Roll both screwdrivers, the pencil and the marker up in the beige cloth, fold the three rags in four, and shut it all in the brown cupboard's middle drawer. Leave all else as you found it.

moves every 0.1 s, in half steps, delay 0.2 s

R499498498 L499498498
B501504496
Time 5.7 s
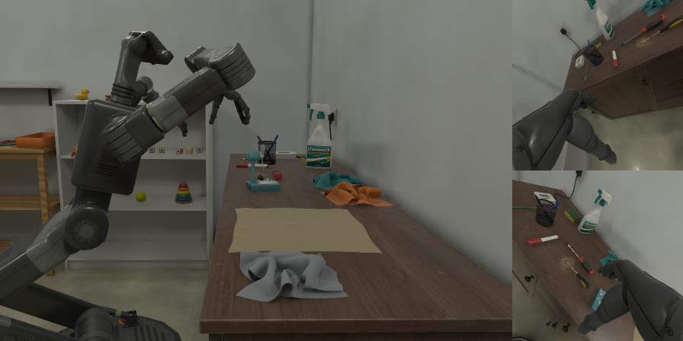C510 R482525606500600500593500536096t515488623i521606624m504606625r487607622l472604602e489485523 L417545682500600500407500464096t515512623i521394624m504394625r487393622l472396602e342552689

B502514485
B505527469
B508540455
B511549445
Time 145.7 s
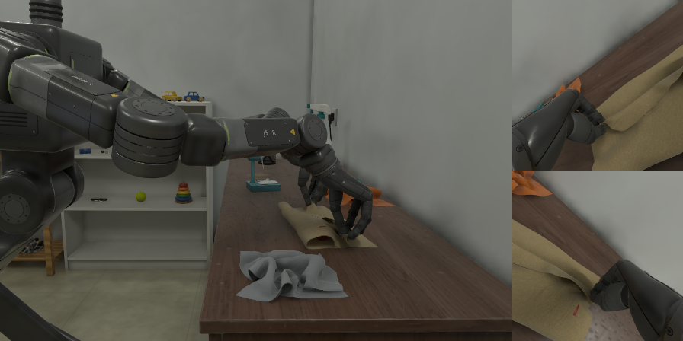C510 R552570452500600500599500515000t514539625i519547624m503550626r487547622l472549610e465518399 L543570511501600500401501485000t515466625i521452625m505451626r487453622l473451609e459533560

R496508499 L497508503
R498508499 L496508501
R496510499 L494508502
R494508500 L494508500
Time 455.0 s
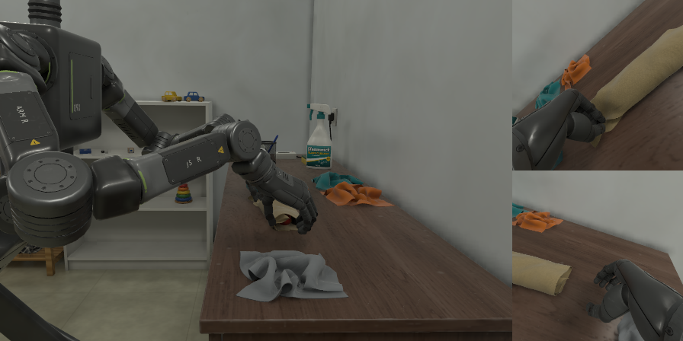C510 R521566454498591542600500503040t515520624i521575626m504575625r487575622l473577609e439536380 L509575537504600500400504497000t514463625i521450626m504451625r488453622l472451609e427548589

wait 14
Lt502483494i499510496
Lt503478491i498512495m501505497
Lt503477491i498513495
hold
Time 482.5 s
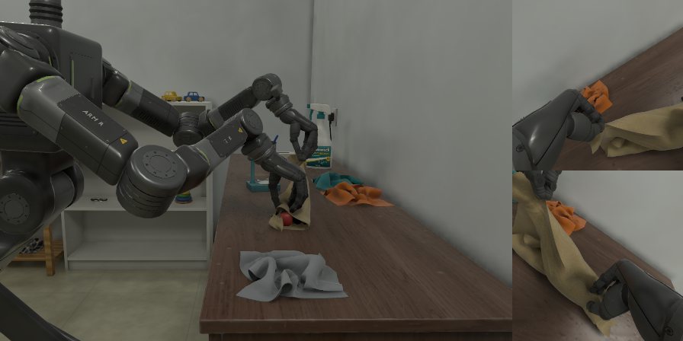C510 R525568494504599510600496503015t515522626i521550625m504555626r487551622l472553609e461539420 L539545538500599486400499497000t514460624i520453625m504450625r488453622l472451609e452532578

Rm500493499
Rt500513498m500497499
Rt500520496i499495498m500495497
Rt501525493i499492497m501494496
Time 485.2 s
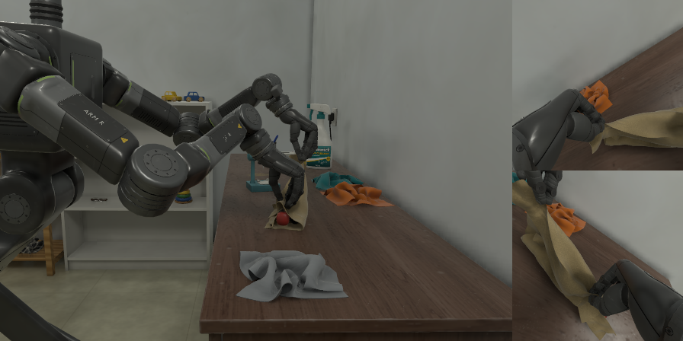C510 R524566494503599510600496503000t517535624i522547625m505547625r487547622l472549609e461538420 L539545538500599486400499497000t514460624i520453625m504450625r488453622l472451609e452532578

hold
hold
hold
R499496498
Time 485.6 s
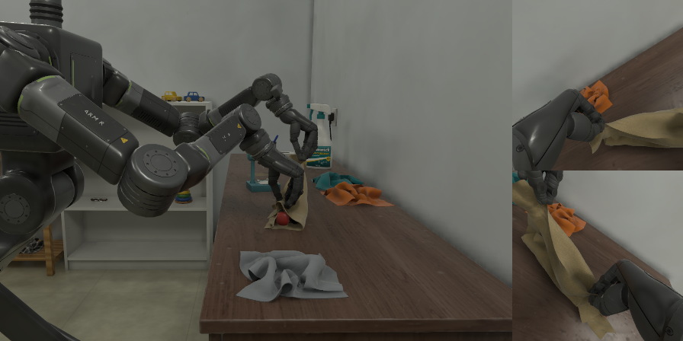C510 R524566494503599510600496503000t517535624i522547625m505547625r487547622l472549609e461538420 L539545538500599486400499497000t514460624i520453625m504450625r488453622l472451609e452532578

R501494498 L498500499
R505490496501500502500 L497504497
R507486496 L495508497
R511482495501500504500 L495508497
R513482494m500496498 L495510497
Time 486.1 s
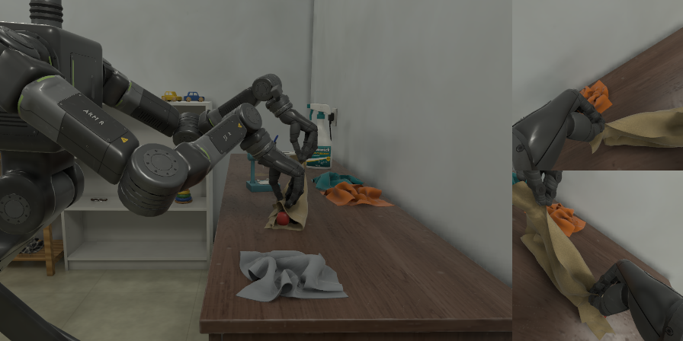C510 R525565494503599511600497503000t517535624i522547625m505547625r487547622l472549609e462537420 L539546537500599486400499497000t514460624i520452625m504450625r488453622l472451609e452533578

R512480492499498504500 L495510495
R510480493 L493510496501500498500
R512480492501500502500 L493508498
R514484492 L495508497
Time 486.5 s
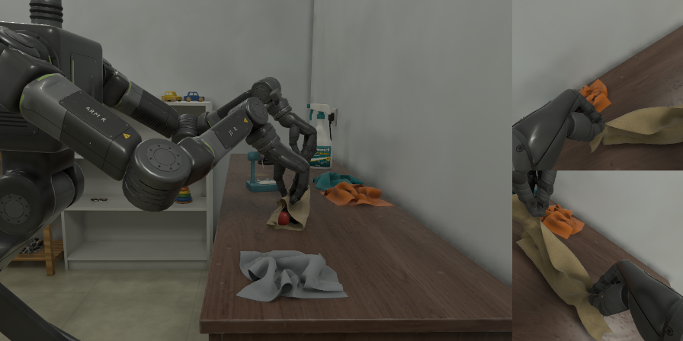C510 R528561492500599510600500504000t517534624i522547625m504547625r487547622l472549609e463535421 L538549537500599486400500497000t514460624i520452625m504450625r488453622l472451609e451534578

R516486489 L497506497
R515486487 L499506496
R515488485 L499504498
R513486488 L498504499
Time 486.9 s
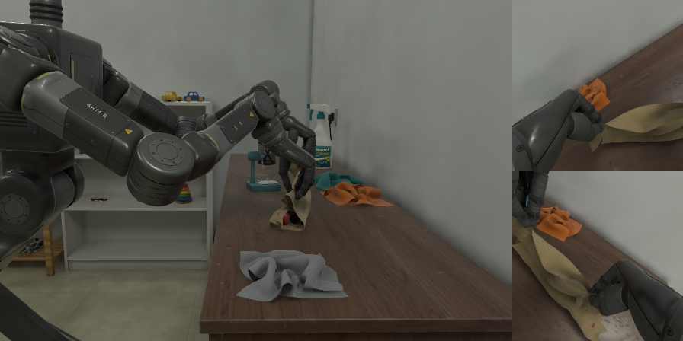C510 R531559491500599511600500503000t517535624i522547625m504547625r487547622l472549609e465533421 L537551537501599486400500497000t514460624i520452625m504450625r488453622l472451609e450535578

R513488488 L498504501
R512488490
R508492491 L498502501
R505494495 L498500499
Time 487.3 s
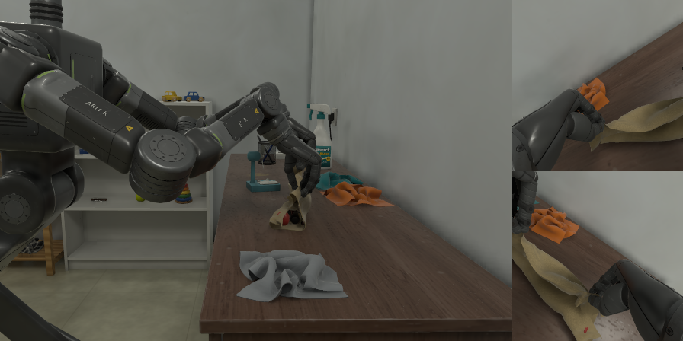C510 R534557489500599511600500503000t517535624i522547625m504547625r487547622l472549609e465532420 L538552537501599486400501497000t514460624i520453625m504450625r488453622l472451609e450536578

hold
hold
hold
hold
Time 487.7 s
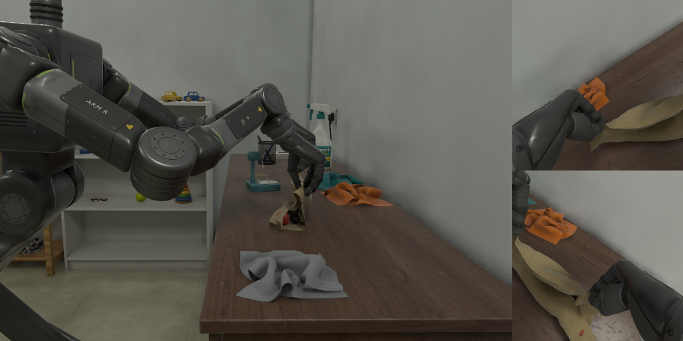C510 R535556488500599511600500503000t517535624i522547625m504547625r487547622l472549609e466531420 L538552537501599486400500497000t514460624i520453625m504450625r488453622l472451609e449536578

hold
L499496496
R496496499
hold
hold
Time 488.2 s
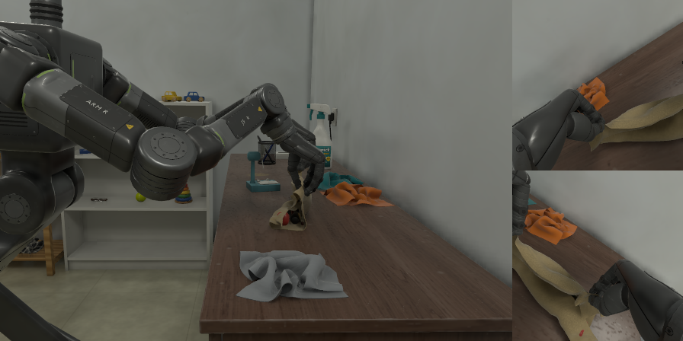C510 R534556488500599511600500503000t517535624i522547625m504547625r487547622l472549609e466531420 L538552537501599486400501497000t514460624i520453625m504450625r488453622l472451609e450536578

hold
R501500498 L499500498
R503502495 L501500496
R506504492 L504504491
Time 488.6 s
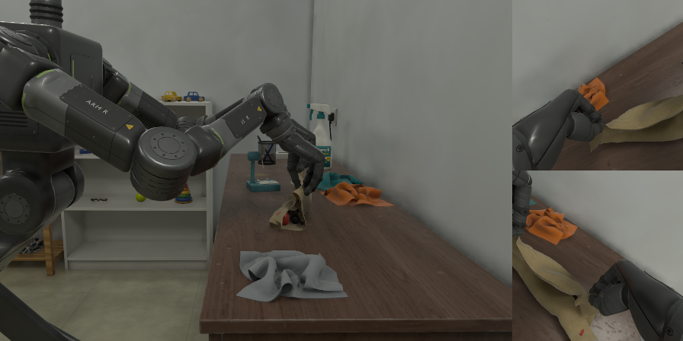C510 R535556488500599511600500503000t517535624i522547625m504547625r487547622l472549609e466531420 L538552537501599486400501497000t514460624i520453625m504450625r488453622l472451609e450536578

R509506487499500498500 L505504488499500498500
R513510482 L508508485
R515512479499500496500 L510508483
R517512480 L511510480501500498500
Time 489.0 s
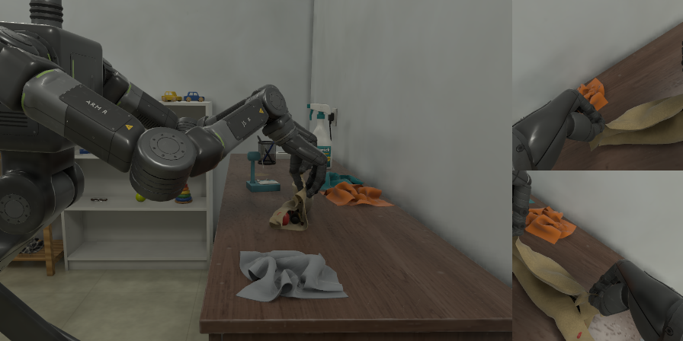C510 R537558486500599510600499503000t517535624i522547625m504547625r487547622l472549609e465531419 L539554534502599486400501497000t514460624i520453625m504450625r488453622l472451609e450536576

R515512481501500496500 L511508480501500496500
R515512481 L510510483
R515512481 L510510483499500496500
R517510480499500496500 L510510483
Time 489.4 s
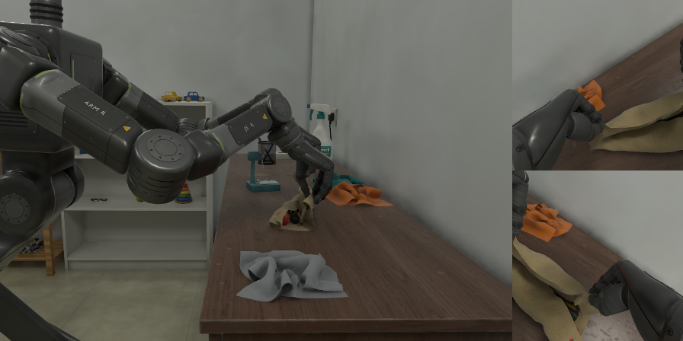C510 R540561483502599510600497504000t517535624i522547625m504547625r487547622l472549609e465532417 L542556531503599486400503497000t514460624i520453625m504450625r488453622l472451609e451537574

R517512480 L512510482499498496500
R517512479501500496500 L512510482501498496500
R515510481501502496500 L512512482501500496500
R517510480500502494500e499496490 L512512482501500496500
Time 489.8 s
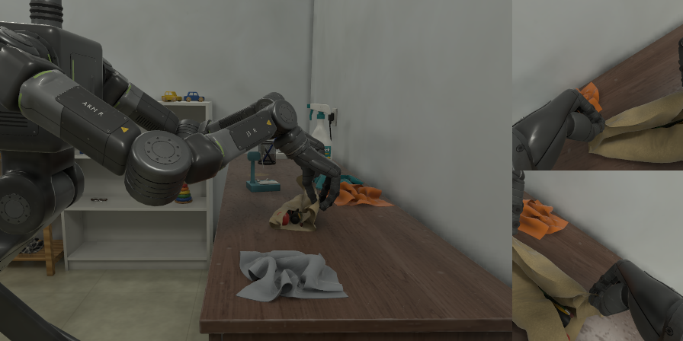C510 R544564479505599511600495504000t517535624i522547625m504547625r487547622l472549609e464533416 L544558528506599486400505496000t514460624i520453625m504450625r488453622l472451609e452538571

R517510480500500494500 L512512482501500496500
R517510480500500494500 L513514482500500494500
R515510479501500496500 L513514480500500494500
R517508480500500494500 L511516480500500494500
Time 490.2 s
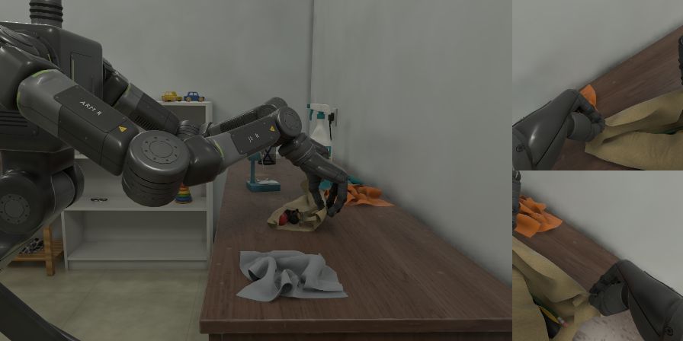C510 R548566475508599510600491503000t517534624i522547625m504547625r487547622l472549609e464532414 L547561524509599486400508497000t514460624i520453625m504450625r488453622l472451609e453538568

R517508480 L512514482500500494500
R517510480500500494500 L512514482500500494500
R515510481500500494500 L513512482
R517508480 L512514482501500496500
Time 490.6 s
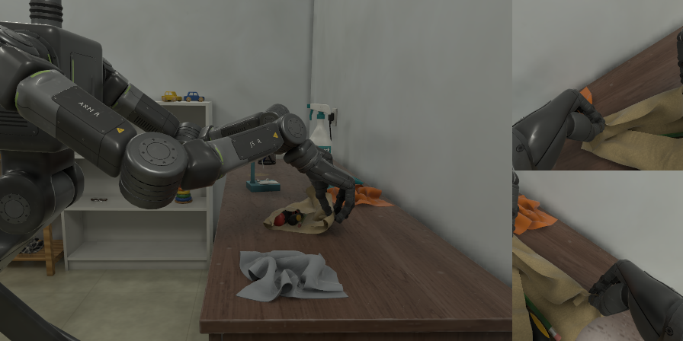C510 R551568472511599511599489503000t517534624i522547625m504547625r487547622l472549609e463533413 L550564521512598486401512497000t514460624i520453625m504450625r488453622l472451609e453540565

R517506480499500496500 L512512482501500496500
R519504478499500496500 L511512480499500496500
R519502480 L512510482499500496500
R519502480501500498500 L512510482
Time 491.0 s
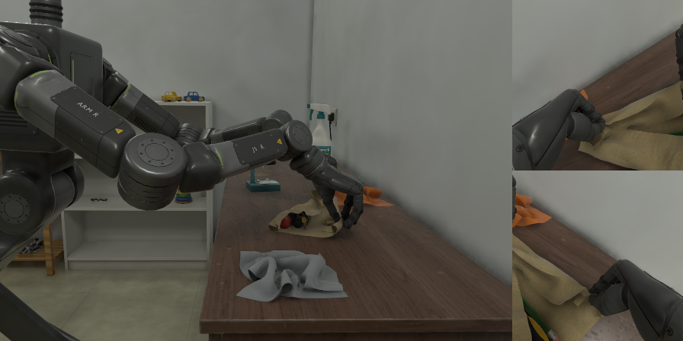C510 R555570468514598510599486503000t517534624i522547625m504547625r487547622l472549609e463533412 L553567518514598487401514497000t514460624i520452625m504450625r488453622l472451609e454540561

R519502480501500498500 L510510483
R519502480 L510510483501500498500
R519502480499500496500 L509510481501500496500
R518502482 L510508483
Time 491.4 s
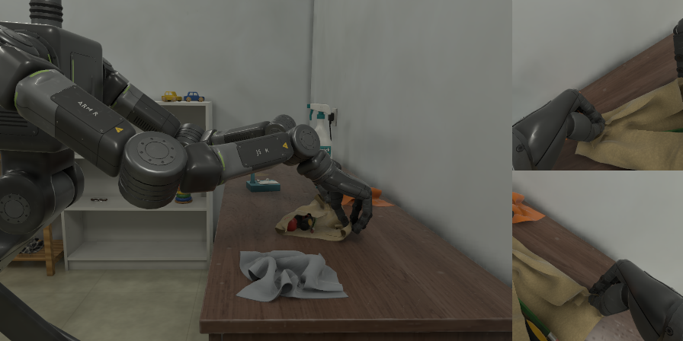C510 R560571464515598511599484503000t517534624i522547625m504547625r487547622l472549609e463532412 L555570514516598487401516497000t514460624i520453625m504450625r488453622l472451609e455540558

R514502484 L508506485
R509500489 L505504490
R505500495 L502502493499500498500
R501498498
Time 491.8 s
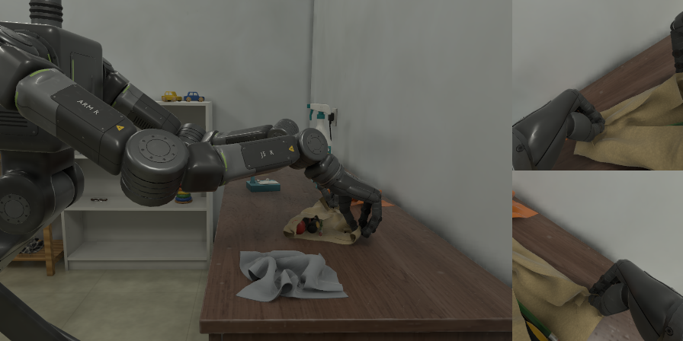C510 R563572461516598511599483504000t517534624i522547625m504547625r487547622l472549609e464531412 L557572511517598487401517497000t514460624i520453625m504450625r488453622l472451609e456539555

L500498500
hold
hold
hold
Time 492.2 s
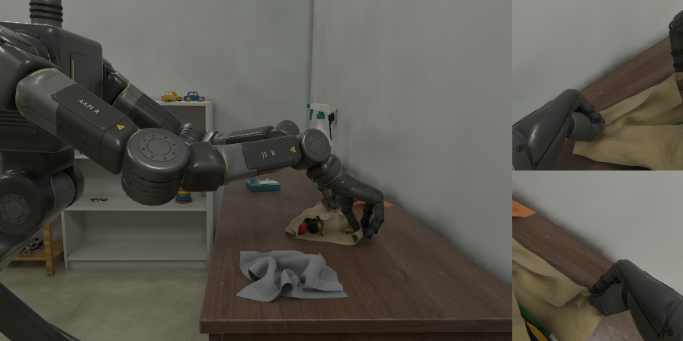C510 R563572461516598511599483504000t517534624i522547625m504547625r487547622l472549609e464531412 L558572511518598487402517497000t514460624i520453625m504450625r488453622l472451609e456539554

hold
hold
L497498503
hold
hold
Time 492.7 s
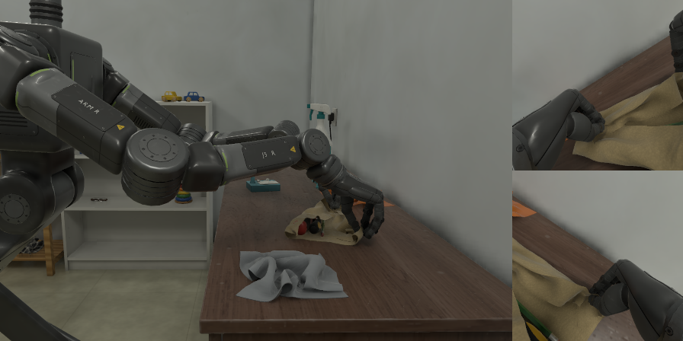C510 R563572461516598511599483504000t517534624i522547625m504547625r487547622l472549609e464531412 L558572511518598487402517497000t514460624i520453625m504450625r488453622l472451609e456539554

hold
R498498501499502498500 L500496500
L504494499499502498500
R500498500501504496500 L510492497499504496500
R502498499501504496500 L516490498500506494500
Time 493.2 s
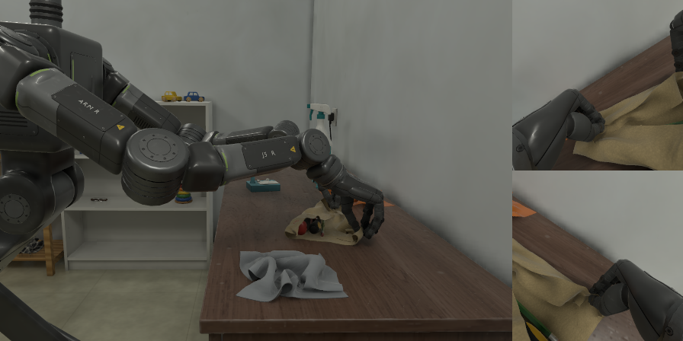C510 R563572461517598510598483503000t517534624i522547625m504547625r487547622l472549609e464531412 L558572511518597486402518497000t514460624i520453625m504450625r488453622l472451609e456539554

R502498499500506494500 L520488496500508492500
R500498500500508494500 L524488495500510492500
R500498500500508492500 L524488495499512490500
R500498500500508492500 L525486493499512490500
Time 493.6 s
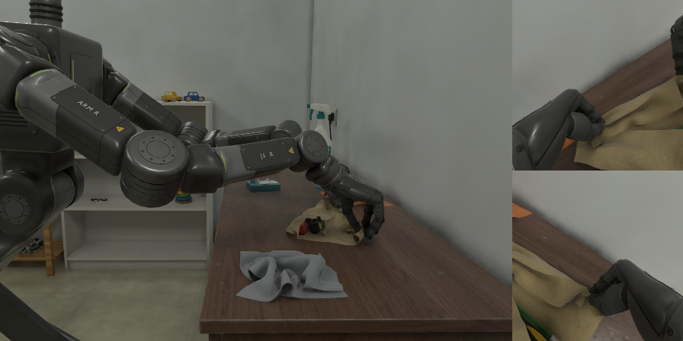C510 R564572461521597510598479499000t517534624i522547625m504547625r487547622l472549609e463532413 L562570510521597485402522502000t514460624i520453625m504450625r488453622l472451609e457537554

R502498499500508492500 L525490493499512490500
R502500499500508492500 L525492493499510490500
R502500499500508494500 L526498495499510490500
R502500499500508494500 L524502497499508490500
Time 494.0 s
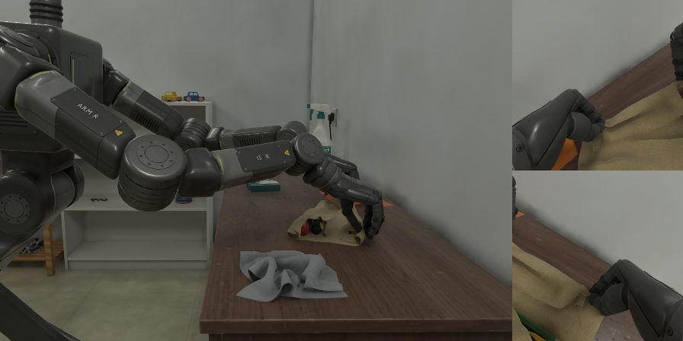C510 R565572460526596509596474494000t517534624i522547625m504547625r487547622l472549609e462534413 L568569509526595483405528509000t514460624i520453625m504450625r488453622l472451609e460534552

R501498498500508494500 L524506497500510492500
R501500498498508492500 L524506497499510490500
R501500498498508492500 L524508495497510490500
R502500499498508494500 L524510497497508490500
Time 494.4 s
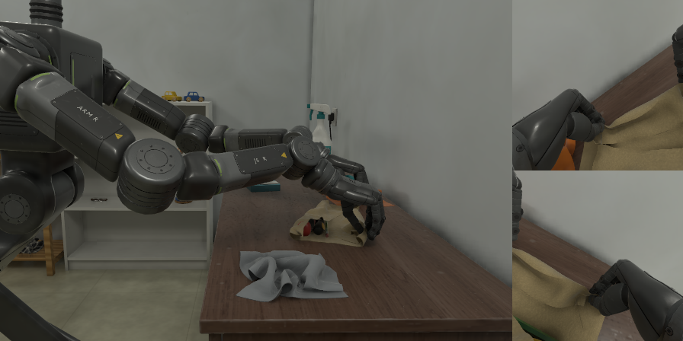C510 R565572460530595508595471489000t517534624i522547625m504547625r487547622l472549609e461536414 L572569508530593481407533515000t514460624i520453625m504450625r488453622l472451609e462531549

R504500499500508494500 L522508496498508492500
R504498499500506494500 L518506499500506492500
R499500498499504496500 L512504499
R499498498499502498500 L506500500
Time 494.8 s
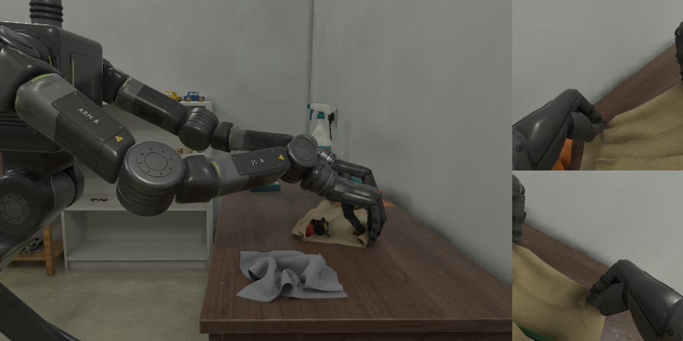C510 R567573460535594505593466484000t517534624i522547625m504547625r487547622l472549609e461537416 L578572507535591478410539520000t514460624i520453625m504450625r488453622l472451609e465525543

L500498500499500498500
hold
hold
hold
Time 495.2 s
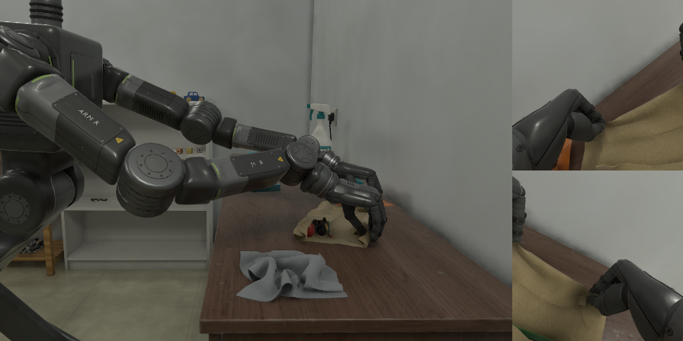C510 R567573459536593505592465483000t517534624i522547625m504547625r487547622l472549609e461537416 L579572507536591477411540520000t514460624i520453625m504450625r488453622l472451609e466523541

hold
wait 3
L494496500
hold
hold
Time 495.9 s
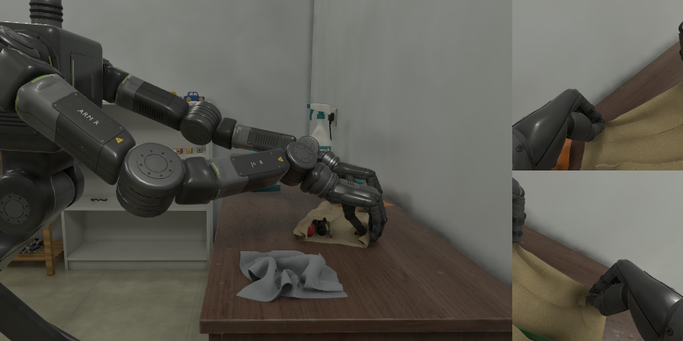C510 R567573460536593505592465483000t517534624i522547625m504547625r487547622l472549609e461537416 L579572507536590477411541520000t514460624i520453625m504450625r488453622l472451609e466523541

hold
hold
Rt500513496i499496498m500501499r500504500l500504500 L496498501t503487495i501505498m500502498r500496500l499496501
Rt499504499i500509502m499509500r500507499l499509501 Lt502499499i501494501m500494500r500492500l499491501
Rt498498500i500513501m500514500r500512500l499514501 L496500501t501507500i501487501m500489500r500488500l499484501
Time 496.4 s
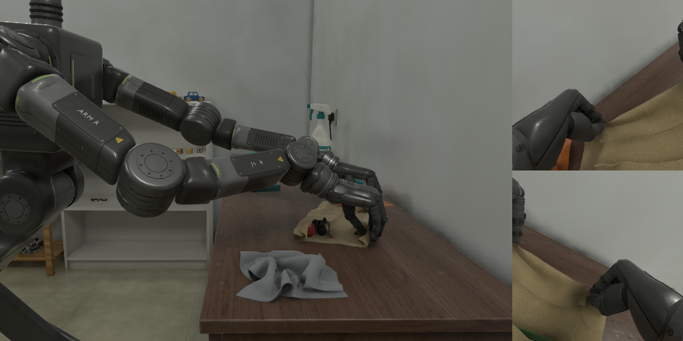C510 R567573460536593505592465483000t517534624i521547625m504547625r487548622l472550609e461537416 L579573507536591477411540520000t514460624i520452625m504450625r488452622l472451609e466523541

Rt498497500i500515501m500513500r501508500l500509500 Lt501510501i500488501m500489500r500492500l501489500
Ri500512500r500509500l501505499 Li500491500r500492500
Rt500498500i500505499m500503500r500505500l501503499 Lt500504501l501498499
Lt500501500
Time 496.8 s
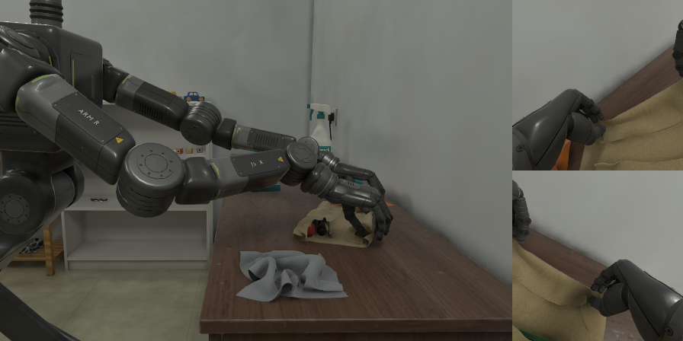C510 R567573459536593505592465483014t515532624i521561626m504562625r488559621l472562609e461537416 L579573507536591477411540520013t515467624i521440626m504438625r488441622l472437610e466523541

hold
hold
Lm500501500
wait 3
R499496502
hold
hold
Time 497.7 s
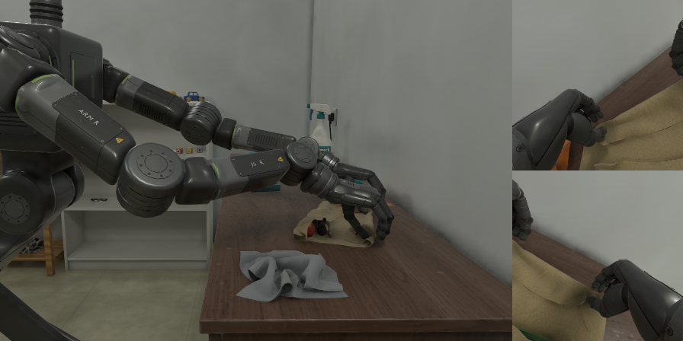C510 R567573460536593505592465483015t515532624i521562625m504562625r487562621l472564609e461537416 L579573507536591477411540520015t515468624i521438625m504438625r487438622l472436609e466523541

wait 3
B502499500
B504499500
B505498500
B506498500
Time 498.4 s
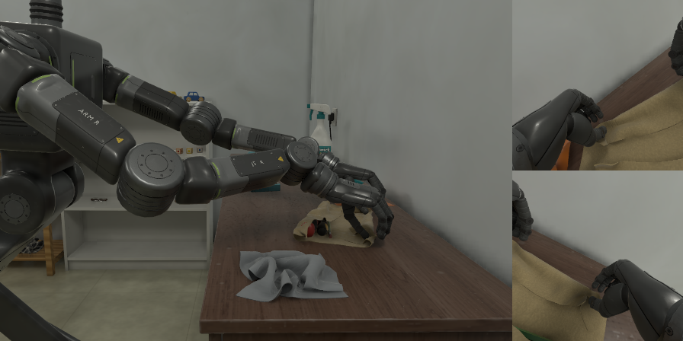C510 R567573460536593505592465483015t515532624i521562625m504562625r487562621l472564609e462537416 L579573507536590477411541520015t515468624i521438625m504438625r487438622l472436609e467523540

B507497500
B508497500
B509496500
R498498501 B509496500
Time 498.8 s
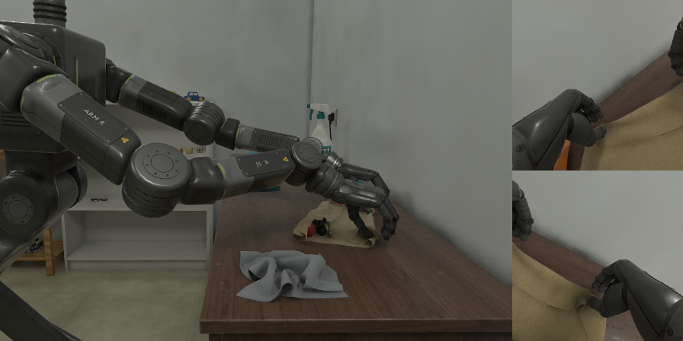C510 R570573459536593505592465483015t515532624i521562625m504562625r487562621l472564609e465537415 L582573506536591477411541520015t515468624i521438625m504438625r487438622l472436609e470523539

B509496500
B510496500
B510496500
B510497500
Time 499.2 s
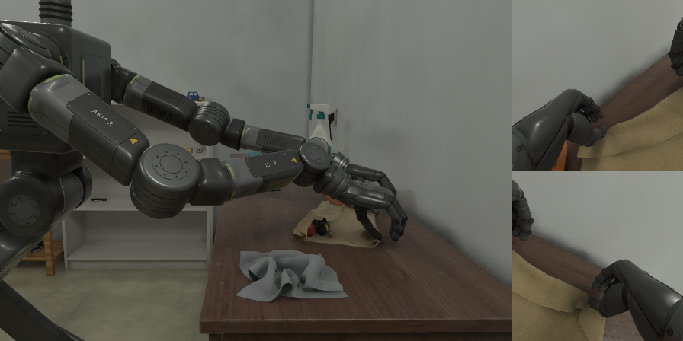C510 R574573457536593505592465483015t515532624i521562625m504562625r487562621l472564609e469537414 L586573505536591477411540520015t515468624i521438625m504438625r487438622l472436609e474523538

B509497500
B509497500
B508497500
B507497500
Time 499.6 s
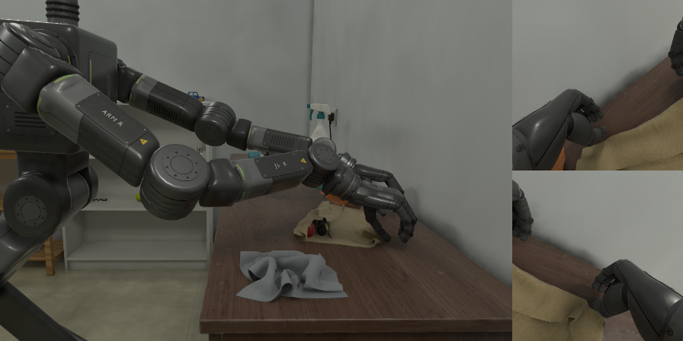C510 R579573456536593505592465483015t515532624i521562625m504562625r487562621l472564609e473537412 L591573503536591477411540520015t515468624i521438625m504438625r487438622l472436609e478523537

B505498500
B504498500
B503499500
hold
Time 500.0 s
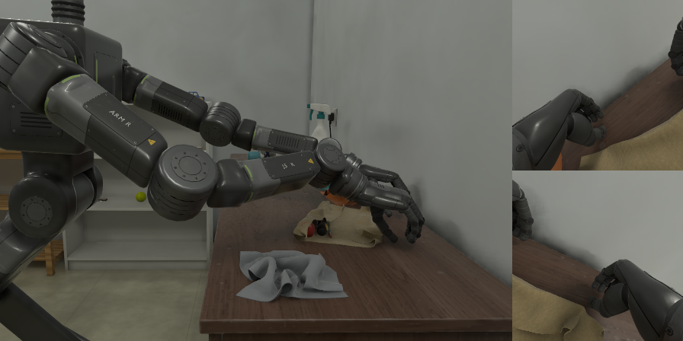C510 R581573455536593505592465483015t515532624i521562625m504562625r487562621l472564609e475537411 L594573502536591477411540520015t515468624i521438625m504438625r487438622l472436609e480523536

hold
hold
hold
hold
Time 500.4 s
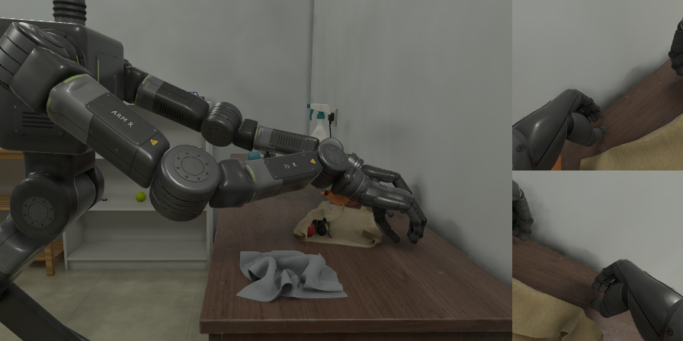C510 R581573455536593505592465483015t515532624i521562625m504562625r487562621l472564609e476537411 L594573502536591477411540520015t515468624i521438625m504438625r487438622l472436609e481523536

R497494503 L494494502
R495490504 L492488502
R492482509 L487482506
R489478512 L483476507
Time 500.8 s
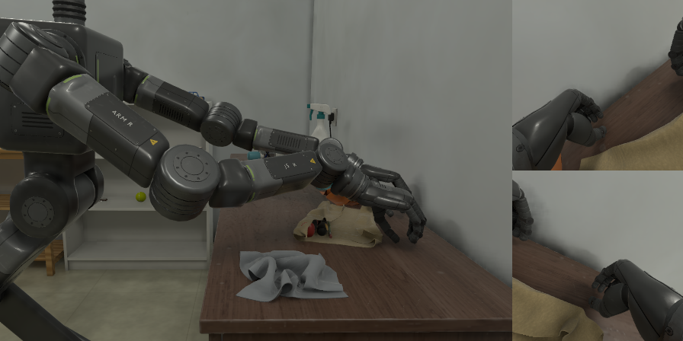C510 R581573455536593505592465483015t515532624i521562625m504562625r487562621l472564609e476537411 L594573502536591477411541520015t515468624i521438625m504438625r487438622l472436609e480524537

R484474517 L478474510
R481476522498500501500 L474476512500502500500
R476484526 L470484513
R475490530 L470490513
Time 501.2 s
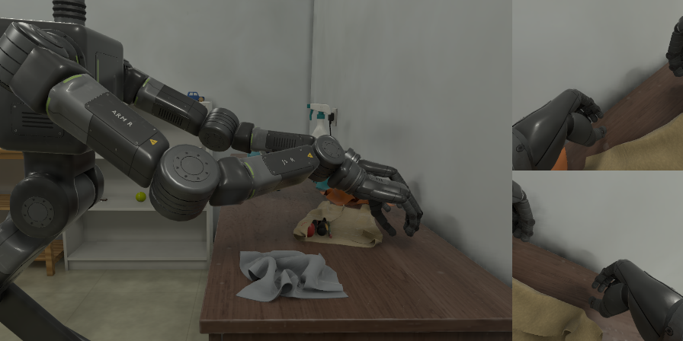C510 R579569458536593505592465483015t515532624i521562625m504562625r487562621l472564609e476537411 L591569504536590477411541520015t515468624i521438625m504438625r487438622l472436609e477529545

R474496532 L468496513
R474498532 L467496516
R472498533 L467496516
R473498531 L468498513
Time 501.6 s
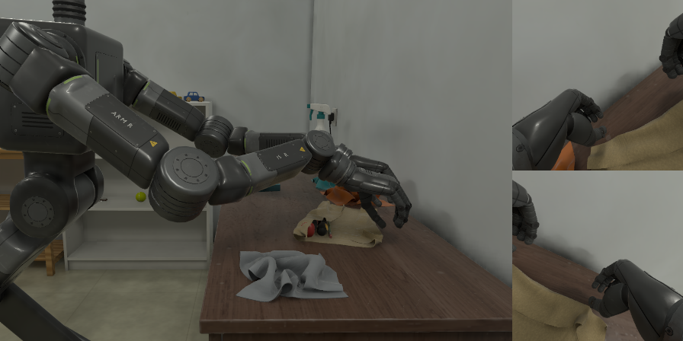C510 R575567463536593504592465484015t515532624i521562625m504562625r487562621l472564609e475539413 L586568506536591477411541521015t515468624i521438625m504438625r487438622l472436609e473535551

R478506525 L474506510
R482516518 L479514506
R486522510 L485522504
R490524503 L490524501
